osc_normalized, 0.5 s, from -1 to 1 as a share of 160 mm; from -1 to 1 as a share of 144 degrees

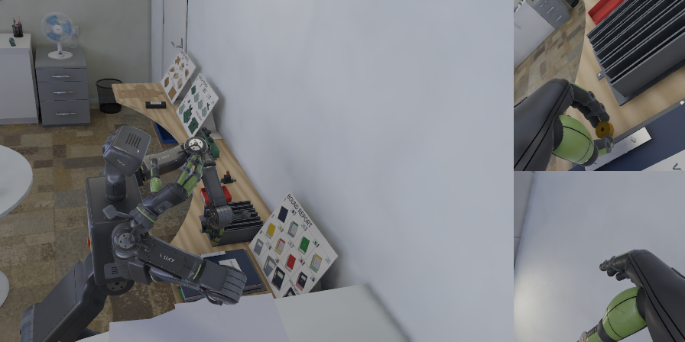R 140 -299 1511, 32 76 56, 75 -56 34, 96, tips 15 -12 123, 21 106 124, 4 106 125, -13 107 122, -28 104 102. L 402 116 894, 0 0 -100, 1 -100 0, 17, tips 15 -30 124, 23 -62 125, 7 -62 125, -10 -42 56, -22 -42 51. Base. Camera -91 -1352 2117, 35 80 -50, 93 -34 10

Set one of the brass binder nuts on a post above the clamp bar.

[0.000, 0.002, 0.000, 0.000, 0.000, 0.000, -1.00, 0.000, 0.000, 0.000, 0.000, 0.000, 0.000, 0.000, 0.000, 0.000, 0.000, 0.000, 0.000, 0.000, 0.000, 0.000, 0.042, -0.057, 0.000, 0.000, 0.000, 0.000, 0.95, 0.000, 0.000, 0.000, 0.000, 0.000, 0.000, 0.000, 0.000, 0.000, 0.000, 0.000, 0.000, 0.000, 0.000, 0.000, 0.000, 0.000, 0.000]
